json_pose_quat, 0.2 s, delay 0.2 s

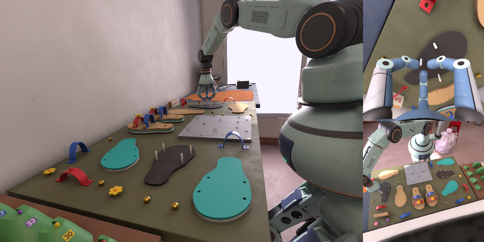R 391 -527 39, 0 0 -100, -17 99 0, 18, tips 0 -17 132, 15 9 133, -15 9 133. Base. Camera 161 571 254, 33 -90 -29, -94 -32 -8
{"arm": {"position": [0.391, -0.527, 0.039], "rotation": [0.000, -0.086, 0.996, 0.001], "gripper": 0.018, "thumb": [0.000, -0.017, 0.132], "index": [0.015, 0.009, 0.133], "middle": [-0.015, 0.009, 0.133]}, "base": [0.000, 0.000, 0.000]}

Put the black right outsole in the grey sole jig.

{"arm": {"position": [0.397, -0.529, 0.034], "rotation": [0.000, -0.090, 0.996, -0.004], "index": [0.015, 0.009, 0.132], "middle": [-0.015, 0.008, 0.132]}}
